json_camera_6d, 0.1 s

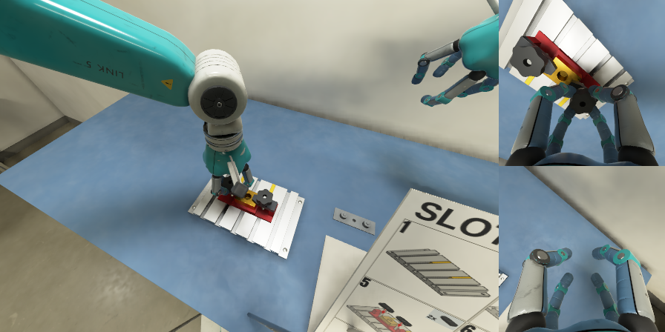R 337 -148 328, 6 13 99, 88 47 -12, 43, tips 0 -28 123, 28 0 123, 0 28 123, -28 0 123. L -40 36 392, 0 63 78, -46 69 -56, 27, tips 0 21 122, 20 0 122, 0 -19 122, -20 0 122. Base. Head -6 52. Camera 412, 0 -61 -79
{"right": {"position": [0.337, -0.148, 0.328], "rotation": [0.477, -0.874, 0.090, 0.877, 0.467, -0.116], "gripper": 0.043, "thumb": [0.000, -0.028, 0.123], "index": [0.028, 0.000, 0.123], "middle": [0.000, 0.028, 0.123], "ring": [-0.028, 0.000, 0.123]}, "left": {"position": [-0.040, 0.036, 0.392], "rotation": [0.889, 0.358, -0.285, -0.458, 0.692, -0.558], "gripper": 0.027, "thumb": [0.000, 0.021, 0.122], "index": [0.020, 0.000, 0.122], "middle": [0.000, -0.019, 0.122], "ring": [-0.020, 0.000, 0.122]}, "base": [0.000, 0.000, 0.000], "head": [-0.103, 0.908]}

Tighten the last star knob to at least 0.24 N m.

{"right": {"position": [0.337, -0.148, 0.328], "rotation": [0.477, -0.874, 0.090, 0.877, 0.467, -0.116], "gripper": 0.043, "thumb": [0.000, -0.028, 0.123], "index": [0.028, 0.000, 0.123], "middle": [0.000, 0.028, 0.123], "ring": [-0.028, 0.000, 0.123]}, "left": {"position": [-0.040, 0.036, 0.391], "rotation": [0.584, 0.637, -0.503, -0.812, 0.451, -0.371], "gripper": 0.012, "thumb": [0.000, 0.007, 0.115], "index": [0.001, 0.000, 0.112], "middle": [0.000, -0.002, 0.114], "ring": [-0.001, 0.000, 0.112]}, "base": [0.000, 0.000, 0.000], "head": [-0.104, 0.908]}
